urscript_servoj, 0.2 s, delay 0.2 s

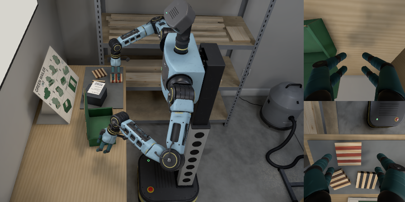R joints 1 75 -24 108 68 -74 -66, 375 -408 80, 0 0 -100, -1 100 0, 103, tips 18 -60 131, 19 60 131, -19 59 131, -19 -59 131. L joints 7 53 -30 128 31 -80 -43, 432 233 126, 42 0 -91, 0 100 0, 35, tips 19 25 131, 19 -26 131, -19 -25 131, -19 26 131. Torso joints 787. Base. Camera 316 1109 1324, -9 -70 -70, -100 7 6
servoj([0.0261, 1.3113, -0.4145, 1.8829, 1.1882, -1.2973, -1.1595]) # right
rq_move(20) # right
set_thumb([0.018, -0.060, 0.131]) # right
set_index([0.019, 0.060, 0.131]) # right
set_middle([-0.019, 0.059, 0.131]) # right
set_ring([-0.019, -0.059, 0.131]) # right
servoj([0.1225, 0.9271, -0.5261, 2.2290, 0.5394, -1.4030, -0.7443]) # left
rq_move(176) # left
set_thumb([0.019, 0.025, 0.131]) # left
set_index([0.019, -0.026, 0.131]) # left
set_middle([-0.019, -0.025, 0.131]) # left
set_ring([-0.019, 0.026, 0.131]) # left
set_torso([0.787])
set_base([0.000, 0.000, 0.0000])

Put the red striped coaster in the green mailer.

servoj([0.0275, 1.3101, -0.4153, 1.8843, 1.1861, -1.2992, -1.1579]) # right
rq_move(19) # right
set_middle([-0.019, 0.060, 0.131]) # right
set_ring([-0.019, -0.060, 0.131]) # right
servoj([0.1248, 0.9272, -0.5266, 2.2266, 0.5404, -1.4054, -0.7466]) # left
rq_move(175) # left
set_thumb([0.019, 0.026, 0.131]) # left
set_index([0.019, -0.025, 0.131]) # left
set_base([0.000, -0.014, 0.0035])
